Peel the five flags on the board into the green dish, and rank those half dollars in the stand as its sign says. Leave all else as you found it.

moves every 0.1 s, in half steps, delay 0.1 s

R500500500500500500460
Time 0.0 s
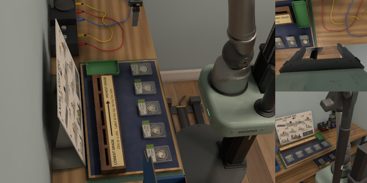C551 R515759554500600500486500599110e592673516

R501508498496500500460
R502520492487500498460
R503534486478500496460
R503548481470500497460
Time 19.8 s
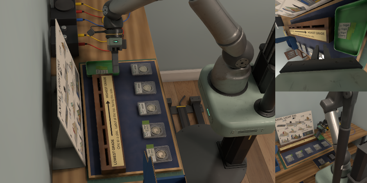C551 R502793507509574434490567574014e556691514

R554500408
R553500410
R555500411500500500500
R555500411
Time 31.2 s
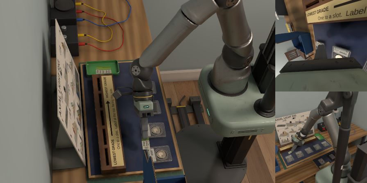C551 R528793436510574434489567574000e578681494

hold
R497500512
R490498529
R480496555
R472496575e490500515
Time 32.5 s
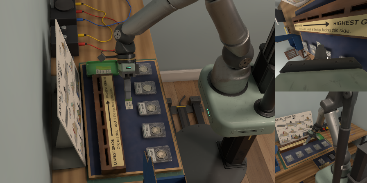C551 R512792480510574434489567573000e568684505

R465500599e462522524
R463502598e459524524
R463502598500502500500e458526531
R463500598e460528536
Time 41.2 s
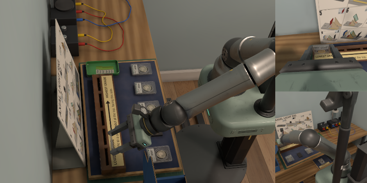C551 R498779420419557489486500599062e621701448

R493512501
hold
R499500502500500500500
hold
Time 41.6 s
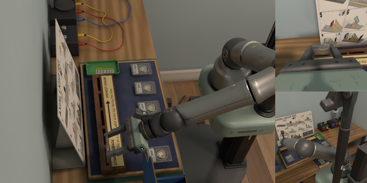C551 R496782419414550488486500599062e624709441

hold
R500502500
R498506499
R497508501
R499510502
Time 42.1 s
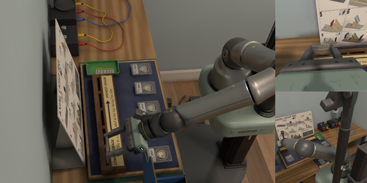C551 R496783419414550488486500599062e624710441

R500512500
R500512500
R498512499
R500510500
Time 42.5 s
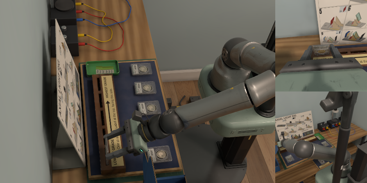C551 R496785419414550488486500599062e624711440

R500510500
R500508500
hold
R500502500500498500510
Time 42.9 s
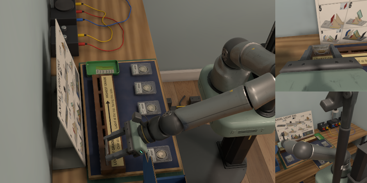C551 R496787419414550488486500599062e624713439

R500502500500498500506
hold
hold
hold
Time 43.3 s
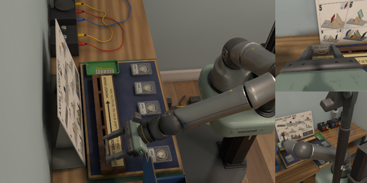C551 R496787419415550487485500599068e623712439

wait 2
R511492501502500492500
R524486505502502483500
R531484519502502474500
R532490534505500467510
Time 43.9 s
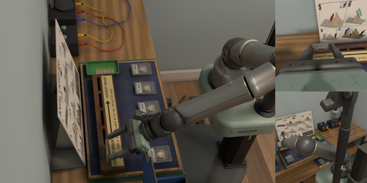C551 R499785420419558488486500599068e622706443

R528496556504500464500
R525502572505502462500
R523506580505502462500
R522506582504500464500
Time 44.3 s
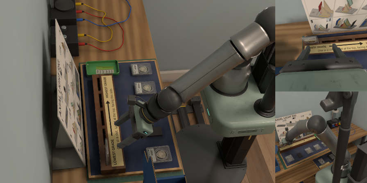C551 R505785434438578491487500599078e610686465

R522506582504500464500
R520504581505502462500
R523506580505502462500
R523506580505500462500
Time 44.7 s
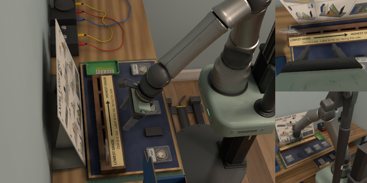C551 R510786452461592495487500599078e598678486

R523506580505500462500
R521506579505502462500
R521506579504502464500
R521506579504500464500
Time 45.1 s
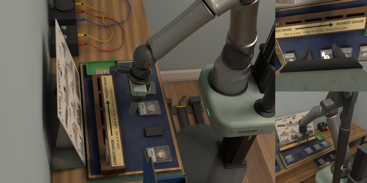C551 R515787470489599498488501599078e593676494

R522506582505500462500e467510495
R521508579505502462500
R521512575505502462500
R519516570505502462500
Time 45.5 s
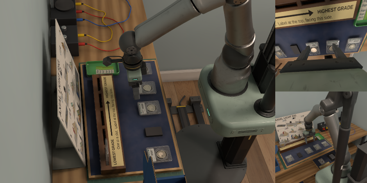C551 R520789487517599501489501599078e585678494

R516524553506500465500
R515532537506500465500
R513532524504500469500
R508526515504500478500
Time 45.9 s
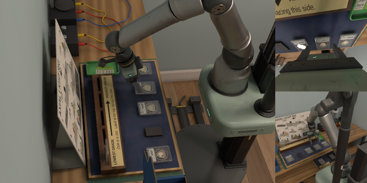C551 R524794498543590504489500599078e572685491

R505514507503500490500
R501506503
hold
R500500500500500500500
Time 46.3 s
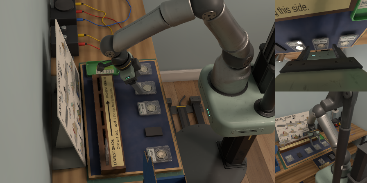C551 R525797500549587505489500599078e566689489

R500502500
R500514500
R498526499
R500528500
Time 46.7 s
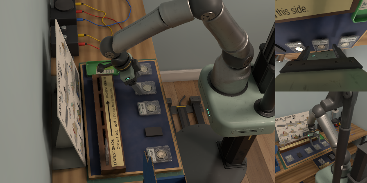C551 R525799500549587505489500599078e565690488

R500524500
R500518500
hold
R500502500
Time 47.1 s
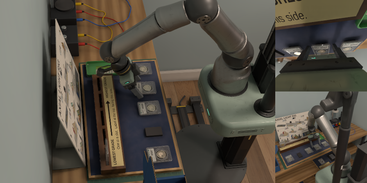C551 R525804500550587505489500599078e562692487

R500500500500500500460
R500500500500500500460
R500500500500500500460
R500500500500500500490
R500498500500500500490
R500490500500500500490
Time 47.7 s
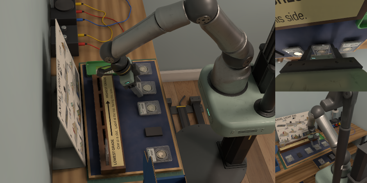C551 R525804500550587505489500599062e562692487

R500480500
R500472500
R500472500
R500484500
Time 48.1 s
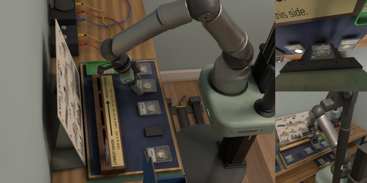C551 R525800500550587505489500599062e564690488

hold
R500500500
hold
R499498497
R496492489498500508500
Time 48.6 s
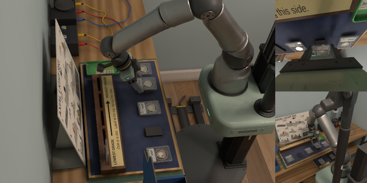C551 R525798500550587505489500599062e565690489

R494486481497500519500
R493478474498500528500
R490472466497500534500
R490470462495500538500
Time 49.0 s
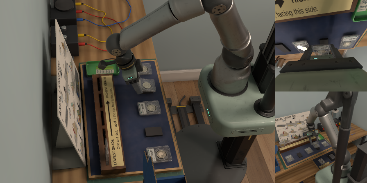C551 R523794495535594504489500599062e572685490

R488472461495500538500
R484474459496498536500
R484474454494498535500
R481478448494500535500
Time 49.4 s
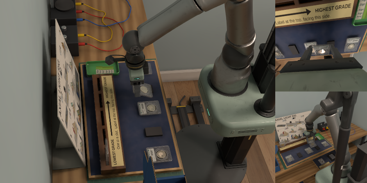C551 R520788486507600501488500599062e587677496

R476480444495500538500
R473484438497498538500
R471486432496498536500
R470488430496500536500
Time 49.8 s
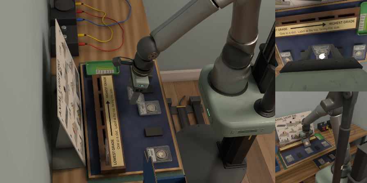C551 R515784473479598497488500599062e596674500

R468486429495500538500e519502471
R468486429495500538500
R469488427495498538500
R468488429496498536500
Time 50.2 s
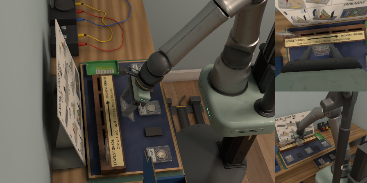C551 R508781457453588494487500599062e600675494

R469488431496500536500
R467492439495500538500
R464494451495500538500
R459498471495500538500
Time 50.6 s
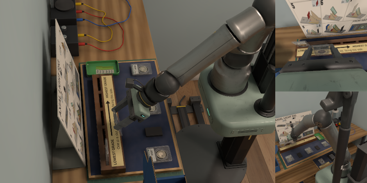C551 R501779442431571490486500599062e608681475

R458504486495500538500
R471512495497500530500
R485516499499500520500
R492512503
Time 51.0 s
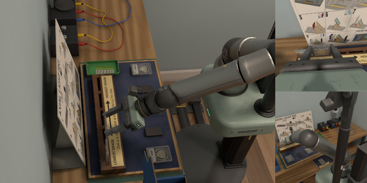C551 R493781439416553488486500599062e619700449

hold
R499500502500500500500
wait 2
R500502500
R498506499
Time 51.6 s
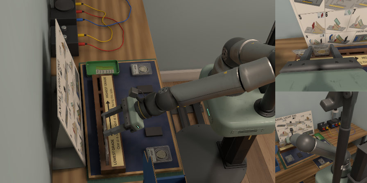C551 R493782439415550488486500599062e620705444

R498508499
R500510500
R502510501
R500512500
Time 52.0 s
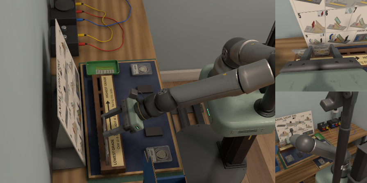C551 R493783439415550488486500599062e620706443

R499512502
R500510500
R500508500
R500508500
